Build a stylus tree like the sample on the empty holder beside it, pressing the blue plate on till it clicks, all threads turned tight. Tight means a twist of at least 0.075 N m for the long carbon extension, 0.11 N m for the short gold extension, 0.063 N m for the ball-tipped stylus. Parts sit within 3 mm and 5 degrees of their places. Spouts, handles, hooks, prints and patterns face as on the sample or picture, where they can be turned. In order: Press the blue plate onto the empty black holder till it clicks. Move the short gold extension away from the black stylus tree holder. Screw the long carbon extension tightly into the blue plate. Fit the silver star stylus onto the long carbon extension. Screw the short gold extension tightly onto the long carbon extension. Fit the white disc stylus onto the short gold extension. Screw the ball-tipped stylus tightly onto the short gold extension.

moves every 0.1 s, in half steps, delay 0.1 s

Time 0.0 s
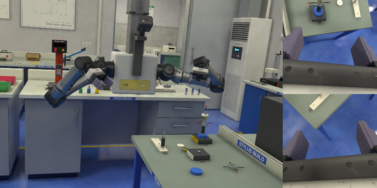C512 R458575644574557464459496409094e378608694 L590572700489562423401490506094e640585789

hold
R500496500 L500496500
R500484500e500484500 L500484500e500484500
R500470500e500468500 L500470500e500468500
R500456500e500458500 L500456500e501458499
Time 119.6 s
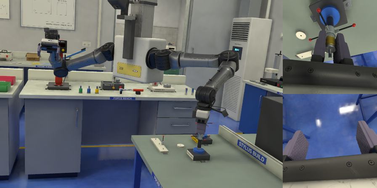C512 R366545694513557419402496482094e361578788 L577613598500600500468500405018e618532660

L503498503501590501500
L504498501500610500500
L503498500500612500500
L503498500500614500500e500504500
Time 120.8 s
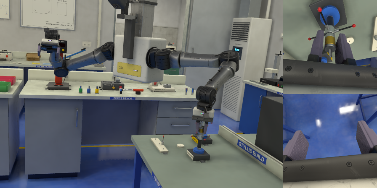C512 R366545694513557419402496482094e361577789 L578613598500600500402500519025e618532660

L500500500500388500500
L500500500500388500500
L500500500500386500500e501502501
L500500500501386499500
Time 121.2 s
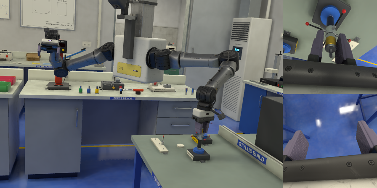C512 R366545694513557419402496482094e361578788 L578613598499600500419500442025e618532660

L500500500501388499500
L500500500500388500500e500502500
L500500500500388500500
L500500500500388500500
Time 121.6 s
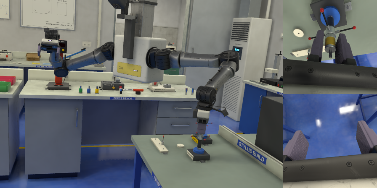C512 R366545694513557419402496482094e361577789 L578613598500600500477500403025e618532660

L500500500500388500500e500504500
L500500500500386500500
L500500500501386499500
L500500500503388500500
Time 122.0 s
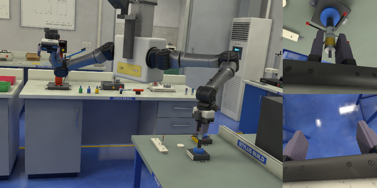C512 R366545694513557419402496482094e361578789 L578613598500600500564500423025e618533661

L500500500500388500500e500504500
L500500500500386500500
L500500500500386500500
L500500500500388500500e500500500
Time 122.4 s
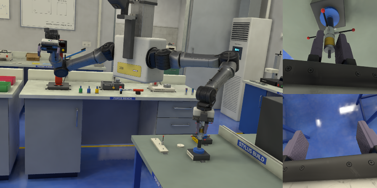C512 R366545694513557419402496482094e361578788 L578613598500600500600500495025e618533660

L500500500500388500500
L500500500500388500500
L500500500500388500500e500502500
L500500500500388500500
